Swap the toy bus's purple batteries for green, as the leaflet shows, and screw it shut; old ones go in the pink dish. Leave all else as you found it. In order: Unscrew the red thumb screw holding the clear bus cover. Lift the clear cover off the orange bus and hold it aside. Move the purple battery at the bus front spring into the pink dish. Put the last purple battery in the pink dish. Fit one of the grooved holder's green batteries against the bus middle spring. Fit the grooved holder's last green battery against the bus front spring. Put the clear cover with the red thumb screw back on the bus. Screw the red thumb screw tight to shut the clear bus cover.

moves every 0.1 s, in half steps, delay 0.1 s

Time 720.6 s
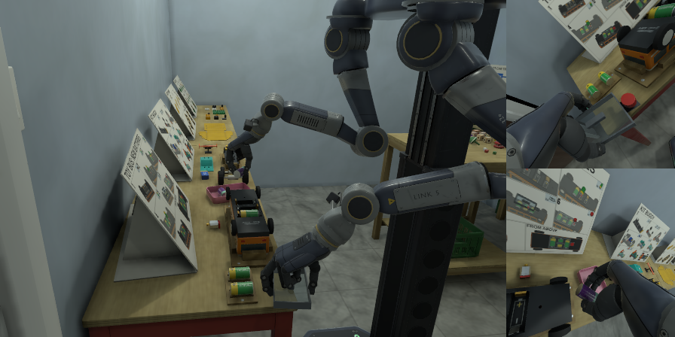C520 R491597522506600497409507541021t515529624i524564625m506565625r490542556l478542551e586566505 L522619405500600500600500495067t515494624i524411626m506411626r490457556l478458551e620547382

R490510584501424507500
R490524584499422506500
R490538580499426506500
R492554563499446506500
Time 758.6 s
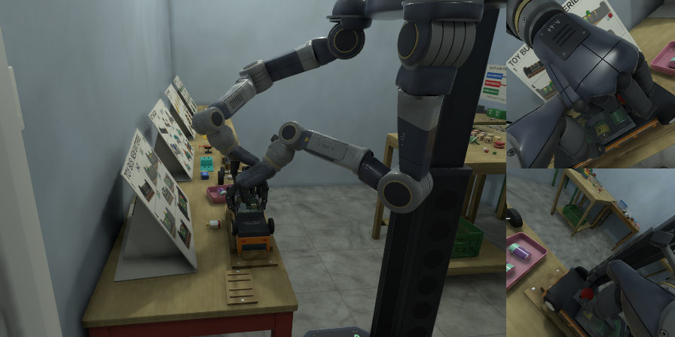C520 R495601500501600500592499538018t515531624i524562625m506563625r490543556l478542550e503526550 L498608478499600502599501513067t515494624i524411625m507411625r490457556l478458551e583571429

R500502500
R500504500
R500504500
R502506501
R502506501
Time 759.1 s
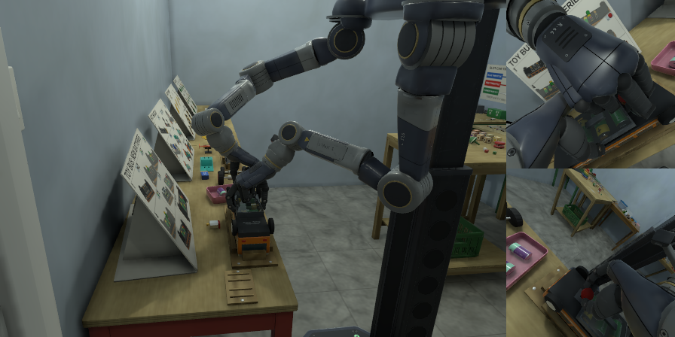C520 R495602500501600500592499538018t515531624i524562625m506563625r490543556l478542550e503527549 L498608478499600502599501513067t515494624i524411625m507411625r490457556l478458551e583571429

R500504500
R500504500e498496499
R503506499e498496499
R503506499
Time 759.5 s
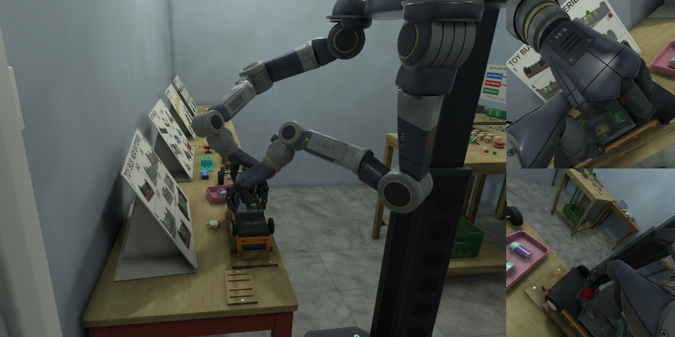C520 R495603500500600500592500538018t515531624i524562625m506563625r490543556l478542550e503526549 L498608478499600502599501513067t515494624i524411625m507411625r490457556l478458551e583571429

R501504498
R500504500
R500504500
hold
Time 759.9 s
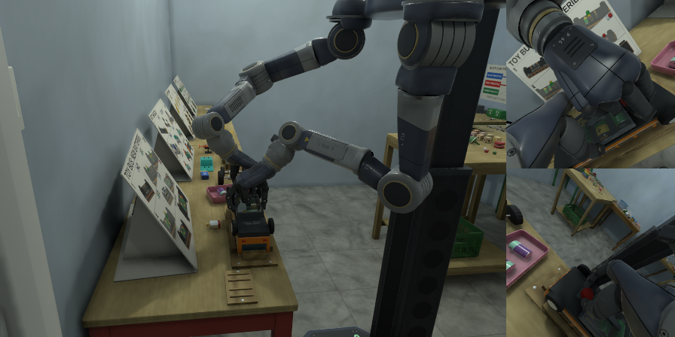C520 R495604500501600500592499538017t515531624i524562625m506564625r490543556l478542550e503527549 L498608478499600502599501513067t515494624i524411625m507411625r490457556l478458551e583571429

hold
Rt500506498i499497499m500497499 L503510499t502474497i499512500m500513498
R502500501t499500500i500499500m500499500 L503502499t500501500i500501500m500501500
Rt500498500i500501500m500502500 L503500499t500502500i500499500m500499500
R503498499t500497500i500503500m500503500 L503500499t500502500i500498500m500498500
R503492499499496502500t500496500i500504500m500504500 L503498499t500502499i500496500m500497500
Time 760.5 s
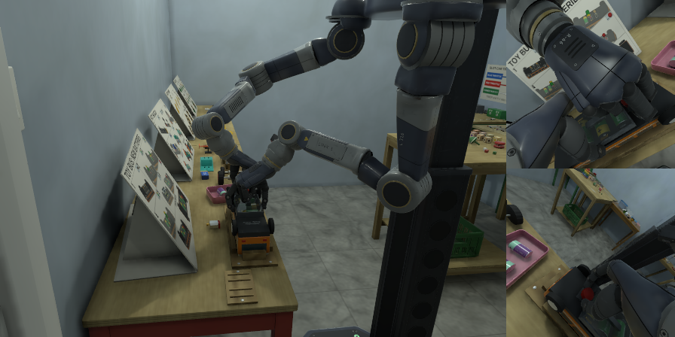C520 R495604500501600500592499538020t515529624i524563625m506564625r490543556l478542550e503527549 L498607478500600501599500513071t515497624i524410625m507410625r490457556l478458551e583571429

R503488499499486502500 Lt500508499i500492500m500492500r500501502l500501501
R503492499500456500500i500502500r500498502l500499501 Lt500513499i500487499m500487500r500501504l501502505
R503498499502424501500i500501500r500497504l501498505e477476460 L504496497t500509500i500492500m500491500l500501503
R503500499502408501500r500498506l500498504 L503484495t500503501i500499500m500498500r500501506l501501505
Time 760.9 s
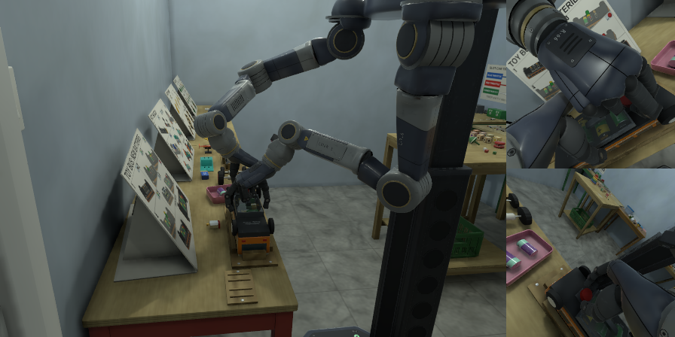C520 R495603500500600499585500552027t514526624i524567625m506568625r490542556l478541551e502525547 L498607479499600501599500513088t515504623i524401625m507401625r490458558l478459553e583571429

R503502499500412500500i500501500l500500505 L503470490498502499500t500498501i500504501m500503500l501501504
R503500499500446500500r500500503l500499504 L507454477498504499500r500501505
R503500499502482501500r500500502l501499504 L511446459498506499500r500500502l500501502
Rr500500502 L516454430498510499500t500499500r500500502
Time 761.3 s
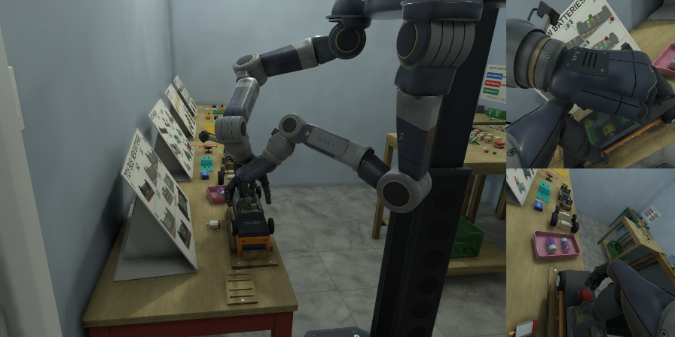C520 R495603500500600500543500590028t514525624i524568625m506568625r490540562l478540557e498521541 L499601476500600501599500511091t515507624i524400625m507400625r490459564l479461558e583571428

R501500498500500500500r500500502 L521470403500514500500l500500501
R501498498t501500500r500500502 L524484392500516500500
Rr500500502 L526492388500518500500
L527496391500518500500
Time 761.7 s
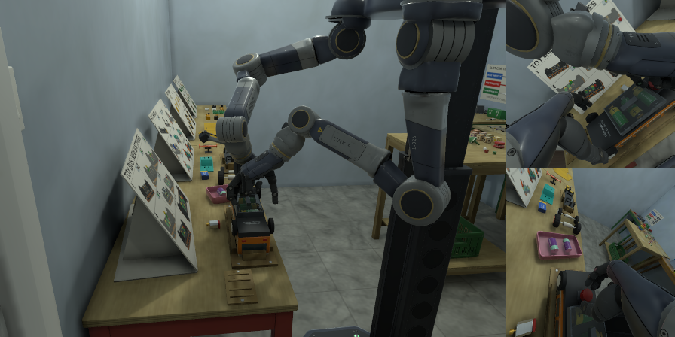C520 R495603500500600500541500591028t515525624i524568625m506568625r490540565l479539559e498521541 L504594454500600500600500500090t515506624i524400626m507400625r490459566l478461559e589569404

L526496392500518500500e547456390
L526496392500518500500e550444398
L526496392500518500500e556434407
Re497494496 L526498392501518498500e557422416
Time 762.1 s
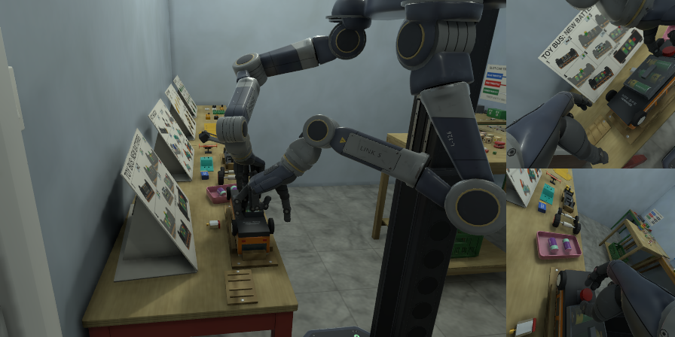C520 R495603500500600500541500591028t515525624i524568625m506568625r490540566l479539559e498521541 L508593433500600500599500487090t515506624i524400626m507400625r490459566l478461559e597561386

L525498394501518498500e551414423
R502500501 L522496404500514500500e543414434
L520496418500512500500e538432459
L516496441500510500500e531464486
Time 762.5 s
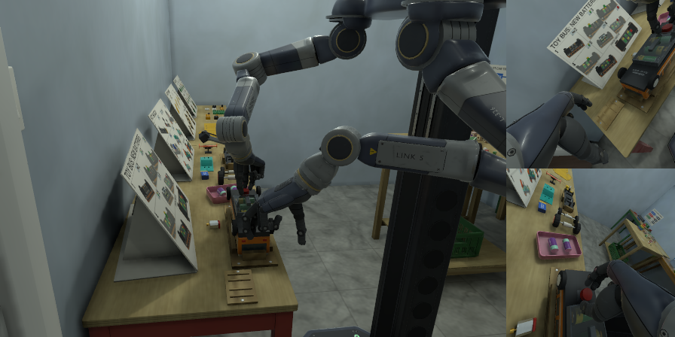C520 R495603500500600500541500591028t515525624i524568625m506568625r490540566l479539559e498520541 L513592410500600500597500475090t515506624i524400626m507400625r490459566l478461559e609542369

L512498461500506500500e522488504
L506498483e511500505
Le501502503
L502500501
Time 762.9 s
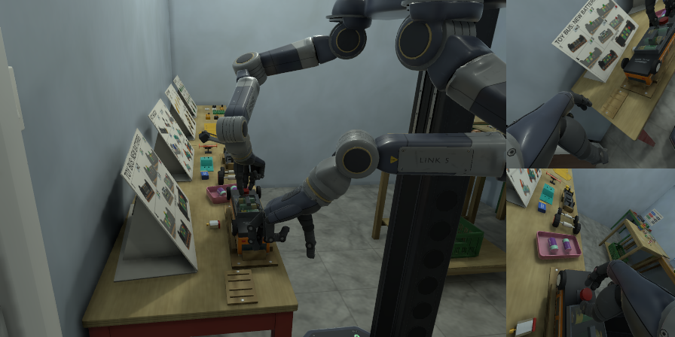C520 R495603500500600500541500591028t515525624i524568625m506568625r490540566l479539559e498520541 L516592400500600500595500470090t515506624i524400626m507400625r490459566l478461559e614537368

hold
hold
hold
L502500505
R503500504
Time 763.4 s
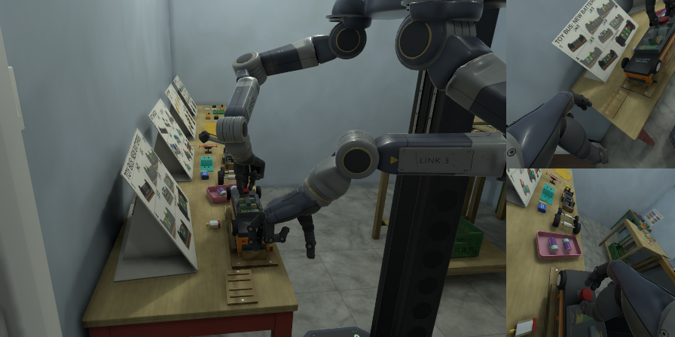C520 R495603500500600500541500591028t515525624i524568625m506568625r490540566l479539559e498520541 L516592400500600500595500470090t515506624i524400626m507400625r490459566l478461559e614537368

L502500505
hold
hold
hold
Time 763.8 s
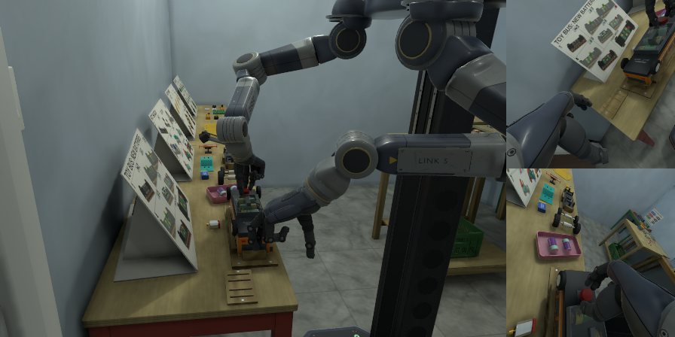C520 R495603500500600500541500591028t515525624i524568625m506568625r490540566l479539559e498520541 L516592401500600500595500470090t515506624i524400626m507400625r490459566l478461559e614538368

R502500501500504500500t500505500i500495500m500495500
R501500503500506500500
R501500503500506500500t500505500m500495500
R503500504500514500500t500501500i499495500m500495500
R503500504500550500500i499495500m500499500
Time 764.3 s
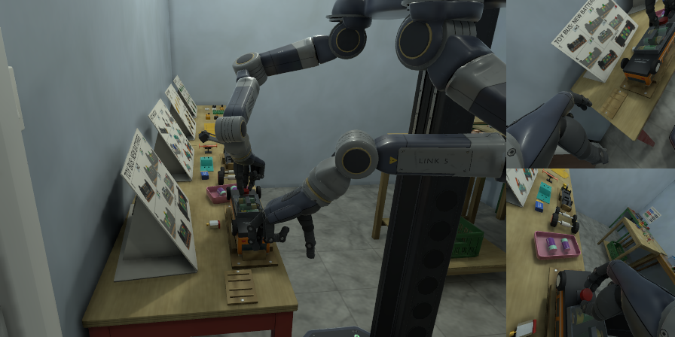C520 R495603500500600500544500590023t514527625i524564625m506564625r490540566l479539559e498520541 L516592401500600500595500470090t515506624i524400626m507400625r490459566l478461559e614538368

R501502503500588500500t501504499i499500500m500499499e518526531
R501502503500604500500t502508498i500499499m500497498r500500499
R502500501500608500500t502511497i499497498m500495498r500500497l500501498e532530553
R502500501500608500500t502512497i499495498m500494498l501500497
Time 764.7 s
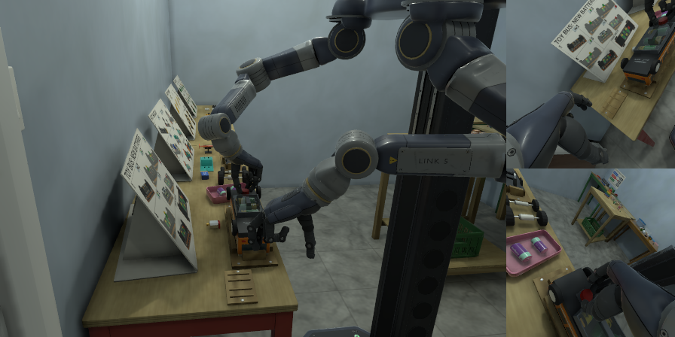C520 R495604501500600501590500544019t514529624i524562625m507563625r490540566l479539559e503527550 L516592401500600500595500470090t515506624i524400626m507400625r490459566l478461559e614538368

R502500501499608502500r500500497l501501497e549528568
R502500501499608502500t501507498i500497499m499495498r500500497l501501498
R501500503497606501500i500496499r500500497l500500498e571532573
R502500501497606501500r500500497l500500498
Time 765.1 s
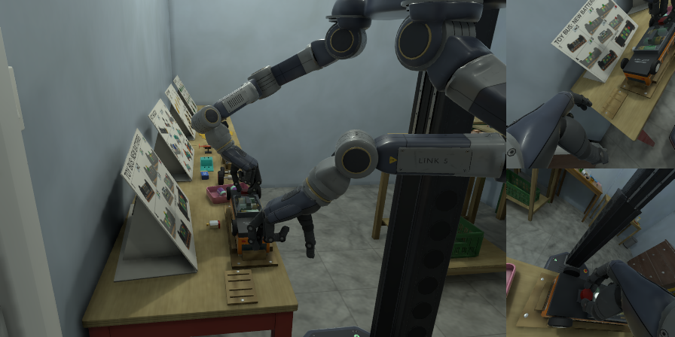C520 R496604501500600500593500464018t514530624i524562625m507563625r490540562l479540556e516534566 L516592401500600500595500470090t515506624i524400626m507400625r490459566l478461559e614538368

R502500501500608500500t501509498i499496499r500500497l500500498e594532564
R502500501500608500500t501510498m500494499l500501498
R502500501500608500500t501507499i499497499m500496499r500501498l500501498e607530546
R503500504500608500500t501508498m500495499
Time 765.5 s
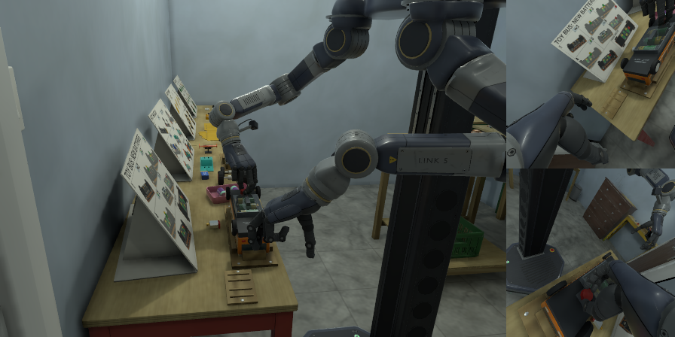C520 R495604500500600500547500412018t514530624i524561625m506563625r490540559l479540553e532539576 L516592401500600500595500470090t515506624i524400626m507400625r490459566l478461559e614538368

R503502504500606500500t501509498i499496499r500501498l500501499
R504502502500602500500t502510498i499495499m500494498r499501499l500501499
R503502499500598500500i499496499m500493497
R504502500501598498500r500501499
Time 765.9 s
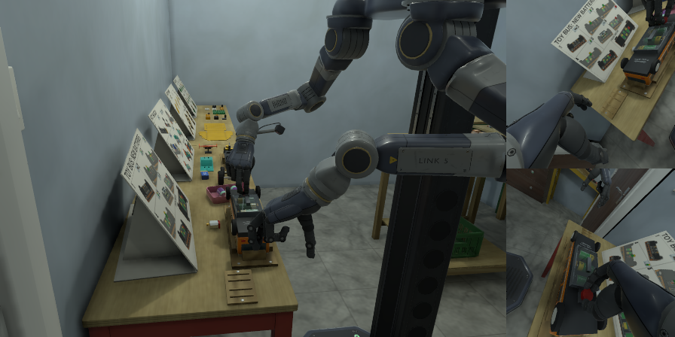C520 R496604501500600500470500405017t513530624i524561625m506563626r490541557l478541552e556546580 L516592401500600500595500470090t515506624i524400626m507400625r490459566l478461559e614538368

R504502502501598498500t502510497r500502499e601568420
R502502501503596499500e580560414
R502500501503590499500e534536439
R502500501503588499500e500524460
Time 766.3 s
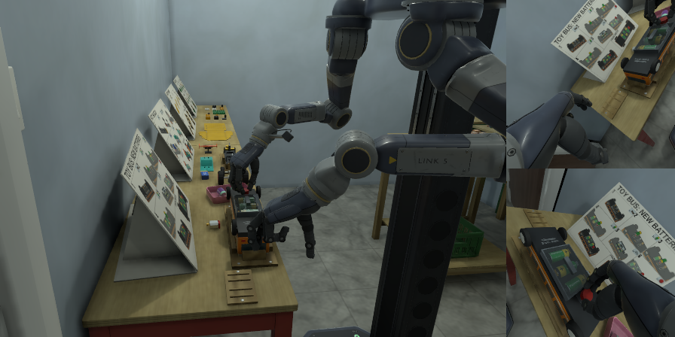C520 R496604500500600499414500449017t514530624i524561625m506563625r490543556l478542551e576559566 L516592401500600500595500470090t515506624i524400626m507400625r490459566l478461559e614538368

R502500501503594499500e471526459
R501500503502600501500e453532446
R501500503502606501500e452538421
R501498503500606500500e468540388
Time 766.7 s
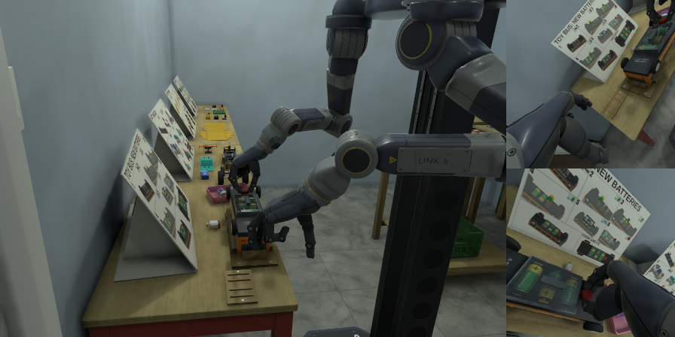C520 R495604500500600499401500517017t514530624i523561625m506563625r490543556l478542551e572564556 L516592401500600500595500470090t515506624i524400626m507400625r490459566l478461559e614538368

R504498502501594498500e498532368
R506500501501582498500
R510504503502578496500e546500320
R510504503502584496500e532478308
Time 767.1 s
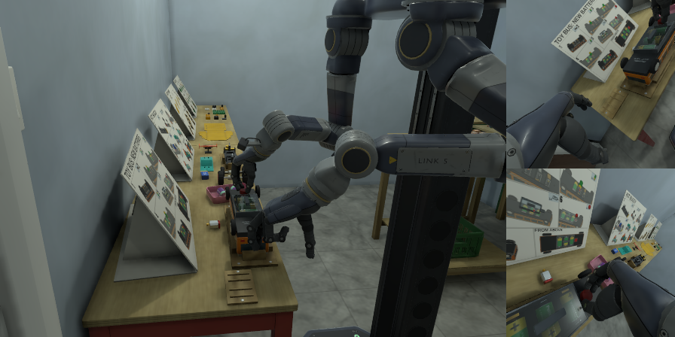C520 R494603500499600499437500578017t513530624i523560625m506562625r490543556l478542551e571571530 L516592401500600500595500470090t515506624i524400626m507400625r490459566l478461559e614538368

R511506501502588496500t502506499i500501501m500497500r500500501e496462331
R504504500502560496500m500497499r500499502l501499501
R504504500502524496500
Rt501505499i500498500r500499502l500499502
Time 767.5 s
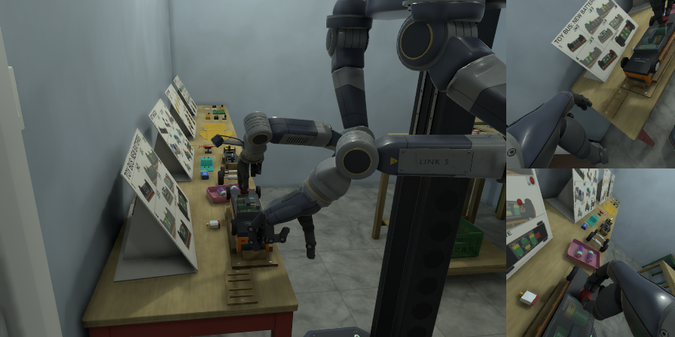C520 R495603500499600500489500599013t515533624i523560625m506562625r490543557l478541551e573565496 L516592400500600500595500470090t515506624i524400626m507400625r490459566l478461559e614538368

Ri500498499m500496499
Rl500500501
R507506499499496497500t501503500i500501500m500498500r500500502l501500502
R507506499499492497500t500498500i500506501m500503500l501499504e510500503
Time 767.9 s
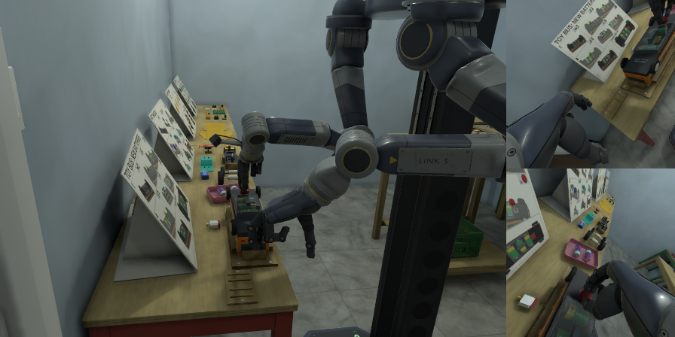C520 R495603501499600500491500600012t515533624i523558624m506561625r490542559l478540553e572565495 L516592401500600500595500470090t515506624i524400626m507400625r490459566l478461559e614538368

R506502501499478497500t500493501i501509501m500506500r500497504l500499503e522500506
R506498501501462498500t500492500i501508500m500507500r500497504l500500503e533504519
R506496501501458498500t500492500i500505500r500498503l500500502
R504498500501466498500t500497500r500500502
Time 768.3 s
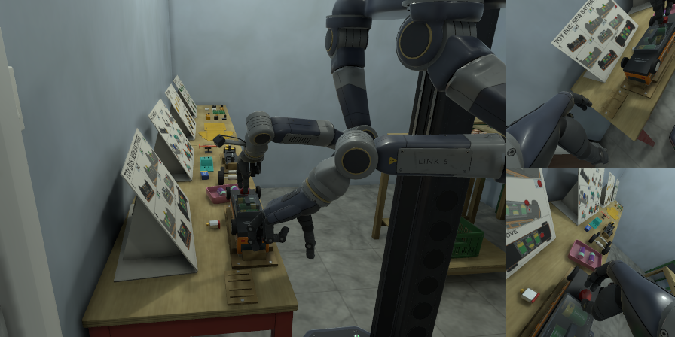C520 R495602500499600500472500596026t515527624i524567625m506567625r490539564l478540557e578566500 L516592401500600500595500470090t515506624i524400626m507400625r490459566l478461559e614538368

R504500502500470500500r500501501l500500501
R502500501500472500500r500501501l500500501
R501498503500472500500r500501501
R503498504498472499500r500501501
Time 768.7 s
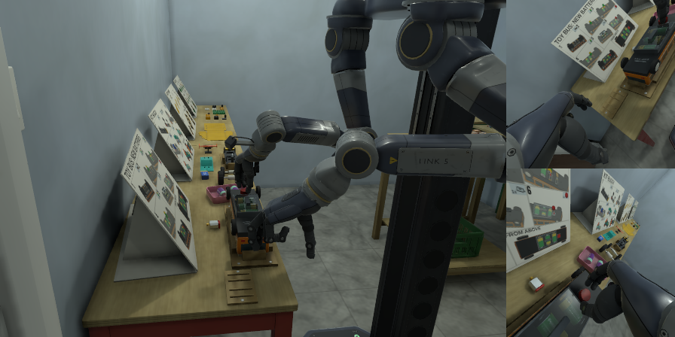C520 R495602500500600501453499588029t515525624i523568625m506569625r490539565l478540559e579568508 L516592401500600500595500470090t515506624i524400626m507400625r490459566l478461559e614538368

R504498502498472499500l501499501
R502498501500472500500e499506547
R500496500500466500500e538494496
R503498499498456499500e569482458
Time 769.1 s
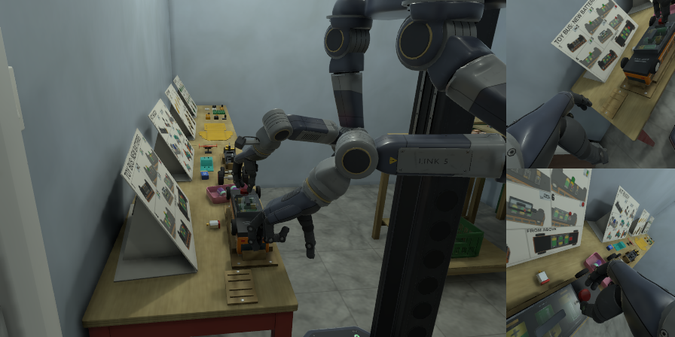C520 R495602501500600500435499576029t515525624i523568625m506569625r490540566l479539560e578571521 L516592401500600500595500470090t515506624i524400626m507400625r490459566l478461559e614538368

R505500503500452500500e576474448
R505500504502452501500e563474462
R503500504502446501500
R501500503500430500500
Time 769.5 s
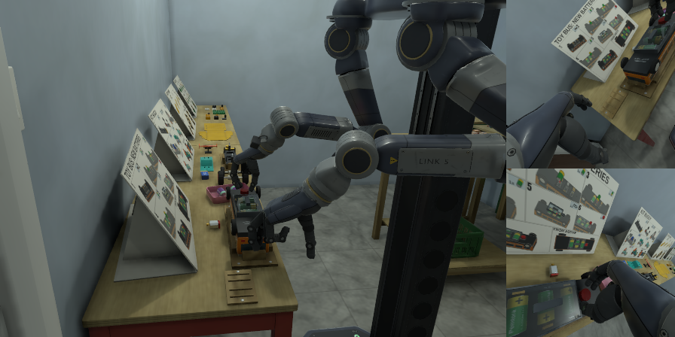C520 R496601500500600500413500550029t515525624i523568625m506569625r490540566l479539560e592566512 L516592401500600500595500470090t515506624i524400626m507400625r490459566l478461559e614538368

R500500504500414500500
R500500504499408502500
R501500503499408502500
R501498503500404500500 L502498501
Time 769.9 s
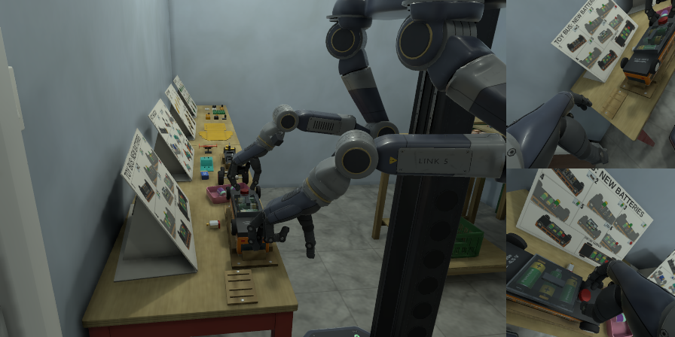C520 R496602500500600500401500483029t515525624i523568625m506569625r490540566l479539560e595565517 L516592401500600500595500470090t515506624i524400626m507400625r490459566l478461559e614538368

R501498503500398500500
R502500501500392500500
R502500501498388499500
R502500501498388499500
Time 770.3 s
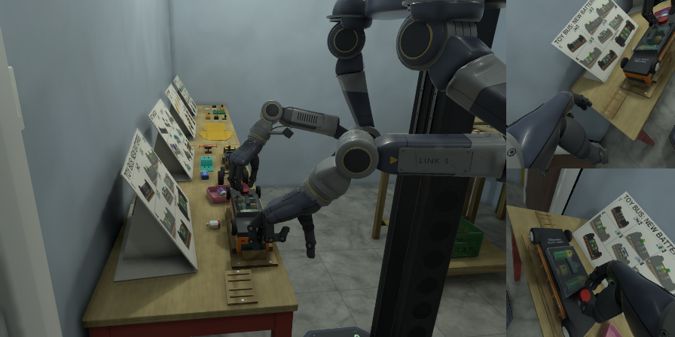C520 R495602500499600501441500419029t515525624i523568625m506569625r490540566l479539560e579570523 L516592401500600500595500470090t515506624i524400626m507400625r490459566l478461559e614538368

R502500501501386498500
R504500502501386498500
R505500504501386498500e392488538
R505500504501396498500
